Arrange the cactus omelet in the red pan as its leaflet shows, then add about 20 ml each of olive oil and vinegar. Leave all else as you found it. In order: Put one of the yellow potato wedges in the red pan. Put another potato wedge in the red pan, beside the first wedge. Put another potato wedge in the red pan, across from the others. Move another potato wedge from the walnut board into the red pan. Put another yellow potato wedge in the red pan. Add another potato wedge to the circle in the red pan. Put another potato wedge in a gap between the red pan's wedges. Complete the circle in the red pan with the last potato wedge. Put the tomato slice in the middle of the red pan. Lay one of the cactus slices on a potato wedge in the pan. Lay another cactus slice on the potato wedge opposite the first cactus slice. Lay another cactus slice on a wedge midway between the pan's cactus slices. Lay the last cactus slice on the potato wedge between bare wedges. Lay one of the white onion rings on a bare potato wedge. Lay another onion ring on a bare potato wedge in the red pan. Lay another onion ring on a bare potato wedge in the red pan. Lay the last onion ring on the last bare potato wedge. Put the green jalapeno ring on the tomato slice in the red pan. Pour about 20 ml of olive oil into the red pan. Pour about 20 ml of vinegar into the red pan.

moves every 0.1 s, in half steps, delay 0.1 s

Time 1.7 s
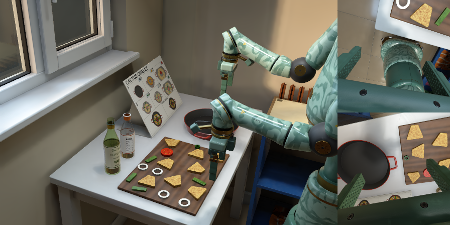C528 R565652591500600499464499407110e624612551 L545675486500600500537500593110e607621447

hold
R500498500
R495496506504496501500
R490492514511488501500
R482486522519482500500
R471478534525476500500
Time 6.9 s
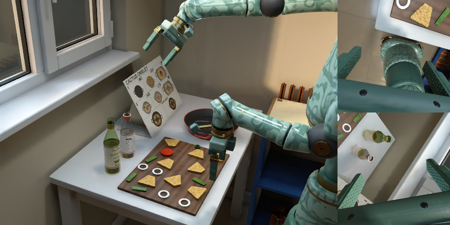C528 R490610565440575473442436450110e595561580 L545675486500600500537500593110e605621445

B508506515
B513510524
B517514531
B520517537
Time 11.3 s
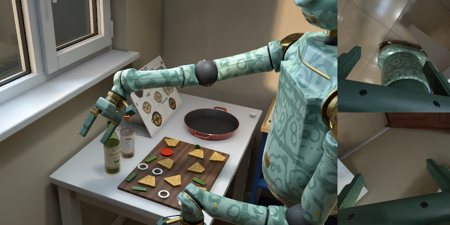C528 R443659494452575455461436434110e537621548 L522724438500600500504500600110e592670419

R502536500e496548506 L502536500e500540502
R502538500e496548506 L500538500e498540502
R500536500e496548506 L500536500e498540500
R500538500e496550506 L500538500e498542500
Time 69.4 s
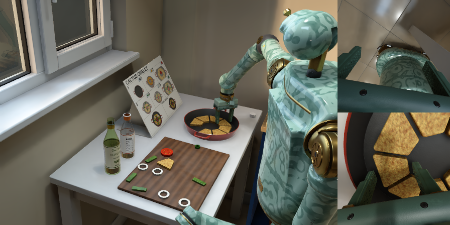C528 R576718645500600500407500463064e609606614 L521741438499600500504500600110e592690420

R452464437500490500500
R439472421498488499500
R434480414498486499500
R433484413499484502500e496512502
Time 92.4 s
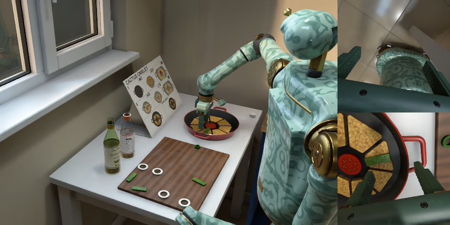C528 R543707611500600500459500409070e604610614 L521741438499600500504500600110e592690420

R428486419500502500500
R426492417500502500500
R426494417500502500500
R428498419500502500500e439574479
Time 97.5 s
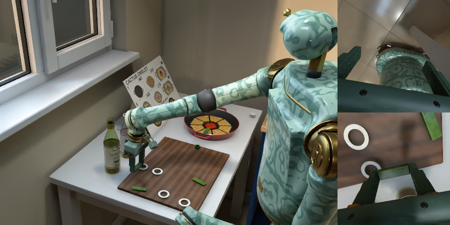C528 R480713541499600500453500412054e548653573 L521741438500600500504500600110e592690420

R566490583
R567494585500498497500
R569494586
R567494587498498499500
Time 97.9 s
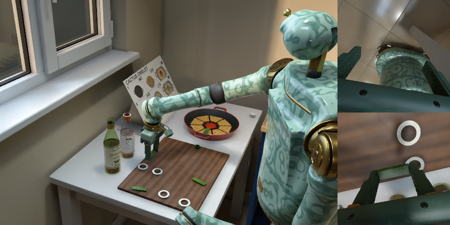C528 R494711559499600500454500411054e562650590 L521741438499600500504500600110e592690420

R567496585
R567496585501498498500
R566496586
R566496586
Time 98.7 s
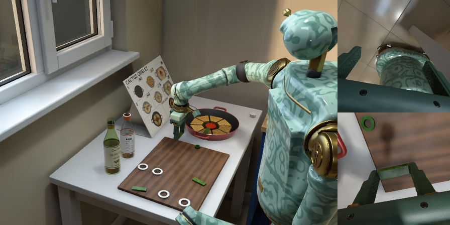C528 R524710599500600500456499410054e592632611 L521741438499600500504500600110e592690420

R566500583
R566498583
R566500583500498500500
R566502583
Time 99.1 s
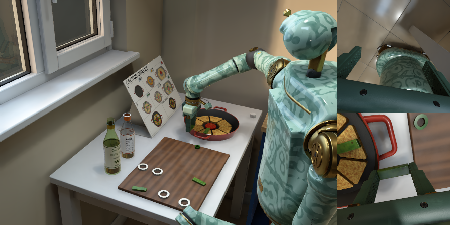C528 R536710615500600500457500410054e601618614 L521741438499600500504500600110e592690420

R564502585
R563502583
R564504582500498500500
R566506583
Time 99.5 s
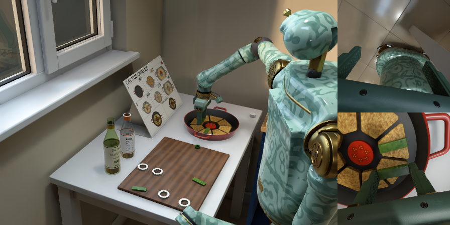C528 R552712636499600500458500409054e604609614 L521741438499600500504500600110e592690420

R564508582
R559510575501498498500
R552514566
R539518550
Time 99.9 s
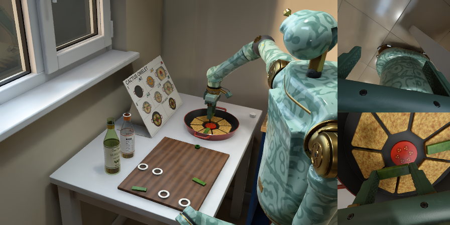C528 R564714651500600500459500409054e604611614 L521741438499600500504500600110e592690420

R526518531
R514512515
R505504504
hold
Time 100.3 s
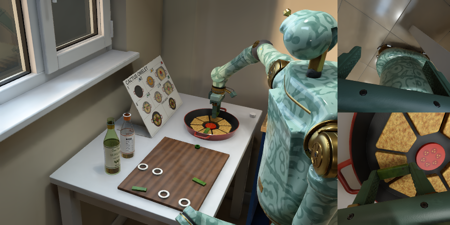C528 R569717657500600500459500409054e604615614 L521741438499600500504500600110e592690420

hold
R498512499500498500500
R497522500500496500500
R497522500500496500500
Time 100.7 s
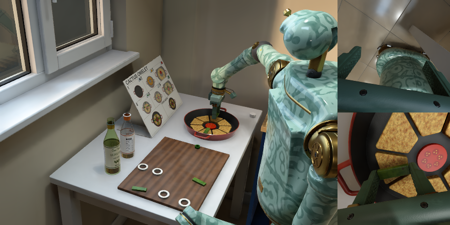C528 R568720657500600500460500408054e603617614 L521741438499600500504500600110e592690420

R498514499500498500510
R500506500
R500502500
hold
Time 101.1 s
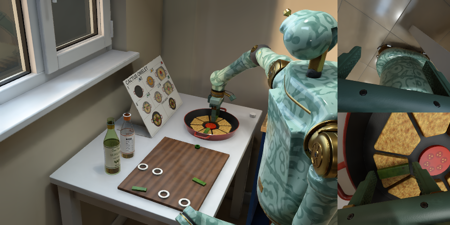C528 R568722657500600500461500408064e603619614 L521741438499600500504500600110e592690420

R500496500
R500480500
R500464494
R495464472500494500500
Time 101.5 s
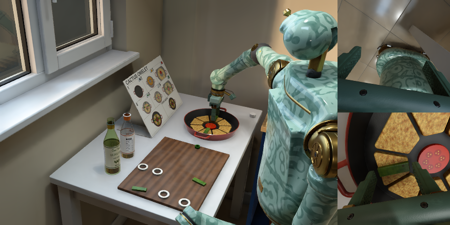C528 R568718657500600500461500408064e603615614 L521741438499600500504500600110e592690420

R489470445500486500506
R483478422500478500500
R479484408500474500500
R477490401497472500500
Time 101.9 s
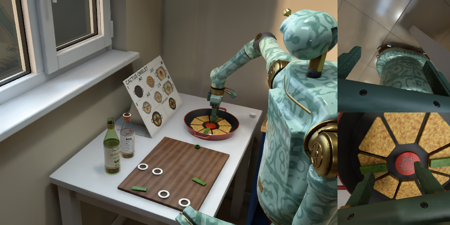C528 R565713641500600501475501403070e605604614 L521741438499600500504500600110e592690420

R477492398497470500500
R477494398498470499500
R477496398500472500500
R477496398500472500500
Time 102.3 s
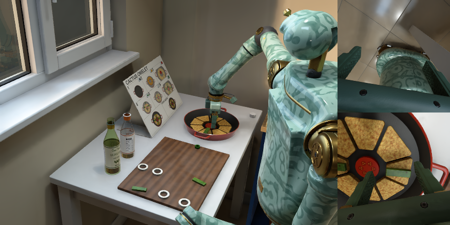C528 R559711619500600501498501400070e605599613 L521741438499600500504500600110e592690420

R477498401497470500500
R476500397497470500500
R476500397500472500500
R476498400500472500500
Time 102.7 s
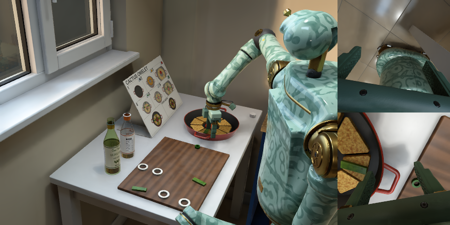C528 R554711597500600500520500402070e603605614 L521741438499600500504500600110e592690420

R477500398498470499500
R477502401500470500500
R477502401500472500500
R477502401500472500500e475600483
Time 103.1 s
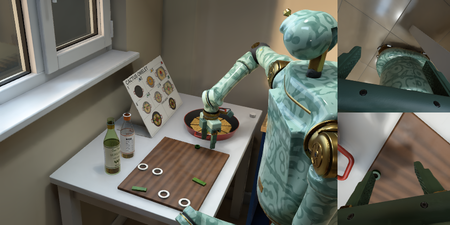C528 R548711572500600500543500410070e601623613 L521741438499600500504500600110e592690420

R477504398500472500500e463598476
R476504397499470502500e455596466
R477504398498470499500e450594457
R479504399500472500500e445590447
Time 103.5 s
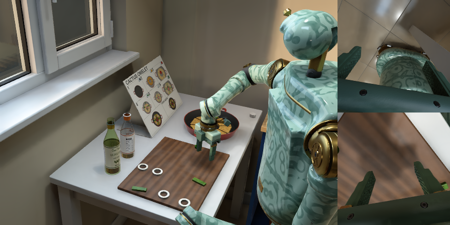C528 R543712549500600500563500422070e591644606 L521741438499600500504500600110e592690420

R477506401500472500500
R479508411500474500500
R482510421500476500500
R486512437500482500500
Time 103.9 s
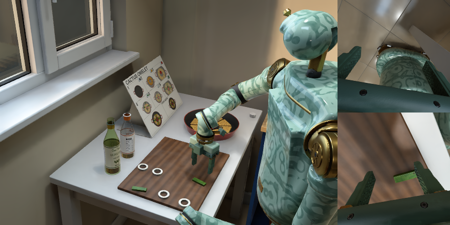C528 R539714532500600500575500434070e579659593 L521741438499600500504500600110e592690420

R491510458500490500500
R497506479
R499502492499498502500
hold
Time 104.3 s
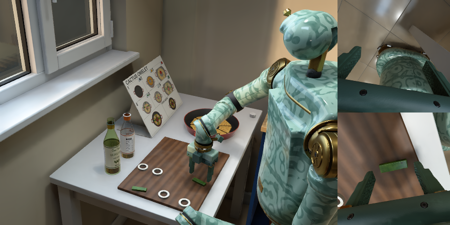C528 R538715526500600500579500438070e575663589 L521741438499600500504500600110e592690420

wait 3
R502500501
hold
R502500501
hold
hold
R500518500501502498500
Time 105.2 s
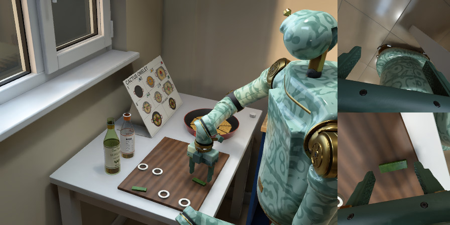C528 R538715526500600500579500438070e576662589 L521741438499600500504500600110e592690420

R497536500
R498532499500502500500
R498520499
R500510500
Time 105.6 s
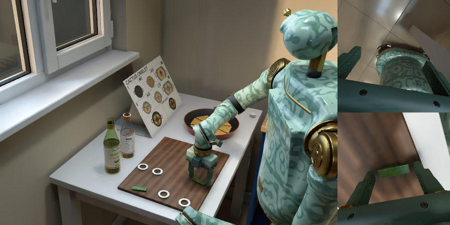C528 R538721526500600500578500437070e577665587 L521741438499600500504500600110e592690420

hold
hold
R501498498500500500488
hold
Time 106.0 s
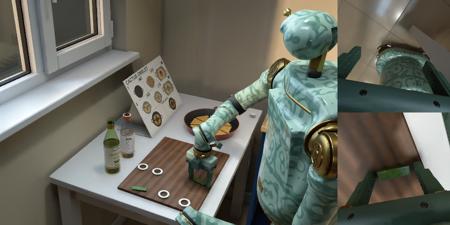C528 R538722526500600500578500437058e577665587 L521741438499600500504500600110e592690420

hold
R500500500
R500500500500500500496
hold
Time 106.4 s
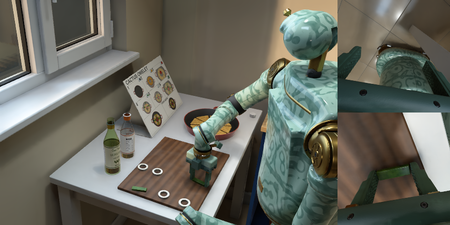C528 R538722526500600500578500437055e577665587 L521741438499600500504500600110e592690420

hold
hold
R500500500500500500497
R500500500500500500490
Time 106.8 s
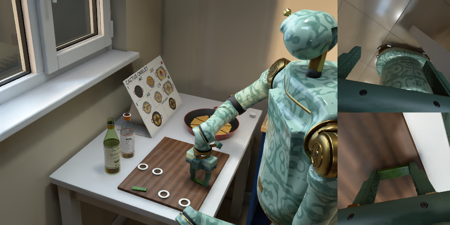C528 R538722526500600500578500437052e577665587 L521741438499600500504500600110e592690420

hold
R500500500500500500505
hold
hold
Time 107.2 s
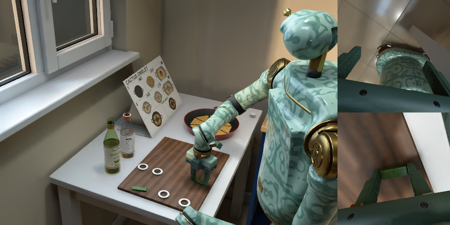C528 R537722526500600500578500437053e577665587 L521741438499600500504500600110e592690420

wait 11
R500496500
R500480500
R503464503
R510458522499498502500
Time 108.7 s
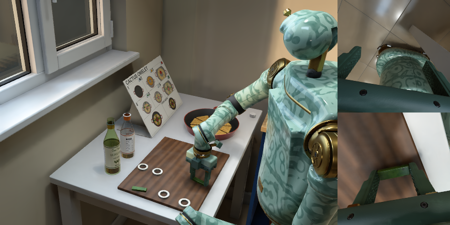C528 R538718527500600500578500437054e576663588 L521741438499600500504500600110e592690420

R518460547500496500500
R528466575500494500500
R535476591500494500500
R540482601500494500500
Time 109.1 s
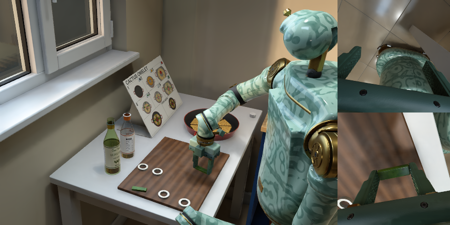C528 R542712539500600500580500440054e585651601 L521741438499600500504500600110e592690420

R540486601501492498500
R537490601501492498500
R537492601500494500500
R539494602500494500500
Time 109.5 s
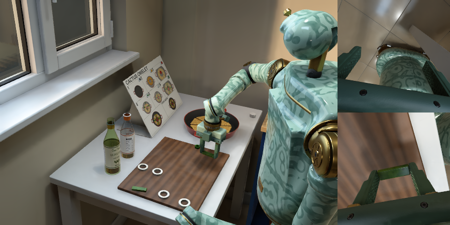C528 R552709564500600500583500444054e599627613 L521741438499600500504500600110e592690420

R540496601500492500500
R538498599500492500500
R539498602498494499500
R539500602498494499500
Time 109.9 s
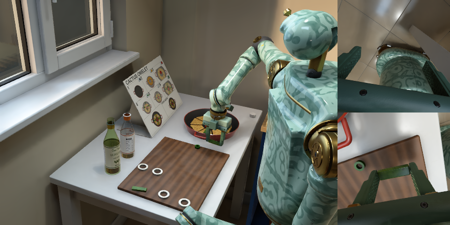C528 R559709583500600500586500449054e604603614 L521741438499600500504500600110e592690420

R539502602500492500500
R538502599500492500500
R539504602500494500500
R538508599500494500500
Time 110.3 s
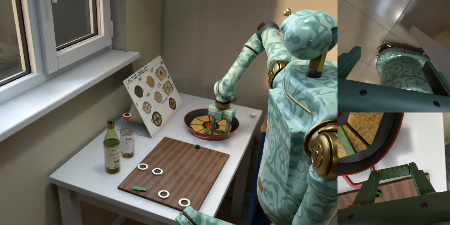C528 R568710609500600499588500453054e606592612 L521741438499600500504500600110e592690420

R538512599501492498500
R535514591503492500500
R531518577502492501500
R523520559
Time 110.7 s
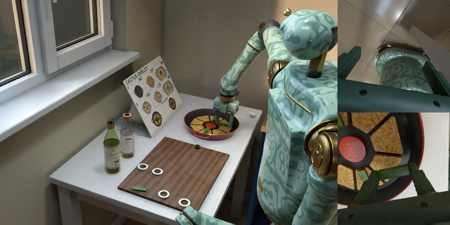C528 R575713627500600500590500457054e608595612 L521741438499600500504500600110e592690420

R515522537
R507514517501498498500
R502504504
hold
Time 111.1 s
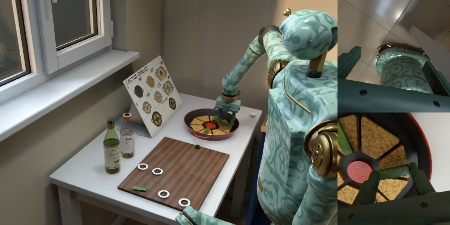C528 R578716634500600500591500459054e608599613 L521741438499600500504500600110e592690420

hold
hold
R500514500
R498528499500498500500
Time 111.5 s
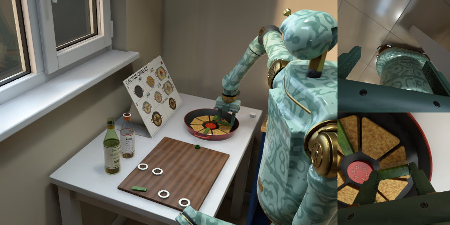C528 R578718634500600500591500459054e608599613 L521741438499600500504500600110e592690420

R500526497
R500514500500498500510
R501506498
hold
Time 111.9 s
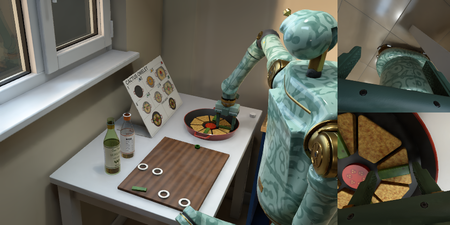C528 R578722634500600500592500461064e607603614 L521741438499600500504500600110e592690420

R502500501
R500496500
R500480500
R498464496
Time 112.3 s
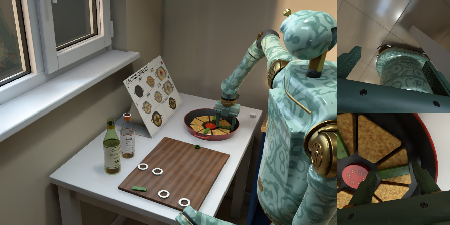C528 R578720634500600500592500461064e608602613 L521741438499600500504500600110e592690420

R483460477
R466464457500498500506
R449472437500496500500
R436480421500496500500
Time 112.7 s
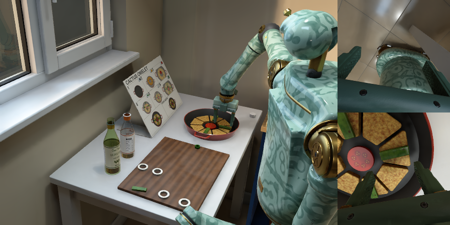C528 R571712625500600500592500462070e607595612 L521741438499600500504500600110e592690420

R430486413500496500500
R431492414497494500500
R431494414497494500500
R431496414500496500500
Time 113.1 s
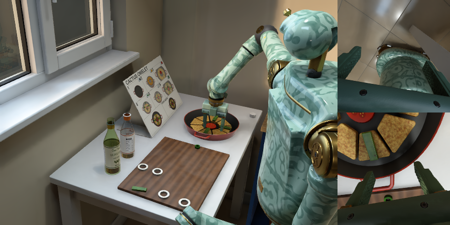C528 R555710606500600500594500466070e604601613 L521741438499600500504500600110e592690420

R431496414500496500500
R430498413499496502500
R430500413499496502500
R431500414502494501500e460612482
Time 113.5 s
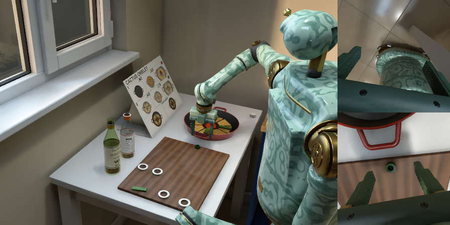C528 R540710587500600499595500469070e600622613 L521741438499600500504500600110e592690420

R431500414
R428500412500496500500
R431502414500494500500
R431502414500494500500
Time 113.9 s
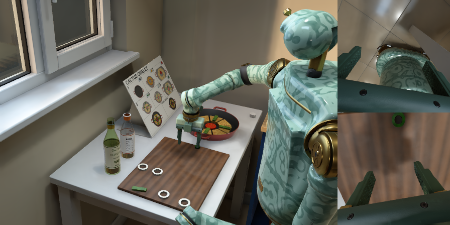C528 R525710568500600500596500473070e586643605 L521741438499600500504500600110e592690420

R430502416500496500500
R430504416502496501500
R430504413500494503500
R431504414499494502500
